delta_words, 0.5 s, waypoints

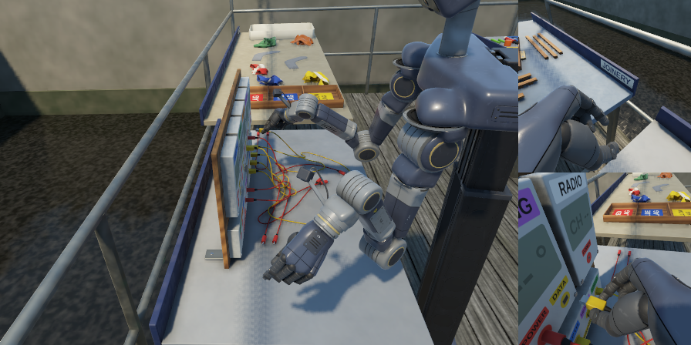R 4 601 1285, -66 74 7, 7 -4 100, 4, tips 19 33 125, 16 60 125, 7 45 62, -10 43 55, -22 42 51. L 8 567 539, -57 79 23, 41 3 91, 15, tips 15 -26 124, 15 -68 126, 6 -44 74, -10 -40 66, -21 -39 59. Base. Camera 809, -2 53 85, 100 3 0

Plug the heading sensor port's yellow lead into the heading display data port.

R right 1 up 1 cw 1 close 4t499512496i502489496m500500500r500500500l500499501 L right 0 close 1t500500500i500499500m501501499r500500499l499500499 B500500500
